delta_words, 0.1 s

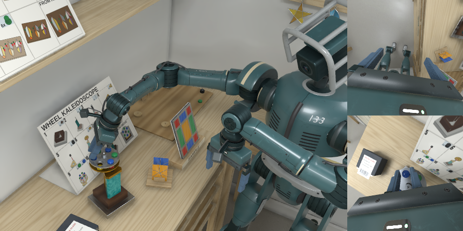R -220 917 1004, -43 90 -11, -26 0 96, 26. L 198 807 809, 0 100 0, -69 0 72, 110. Base. Camera 1145, 4 60 80, 100 -6 0

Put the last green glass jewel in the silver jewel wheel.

R right 13 up 18 away 32 tipaway 1 cw 1 tipright 2 open 7 L right 0 B500500500
